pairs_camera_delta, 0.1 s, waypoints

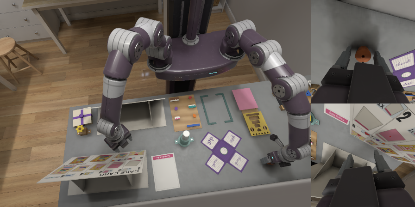R -148 184 807, 6 47 88, -71 64 -29, 64. L 598 295 920, 5 47 88, -99 15 -2, 70. Base. Camera 1005, -5 -47 -88

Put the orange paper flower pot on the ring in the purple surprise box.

R: position x=+0 y=+0 z=-1 rotation rx=+0.1 ry=+0.4 rz=+0.5 | L: rotation rx=-0.2 ry=+0.0 rz=+0.0 grip=-33 | base forward=+0 left=+0 turn_left=+0.0
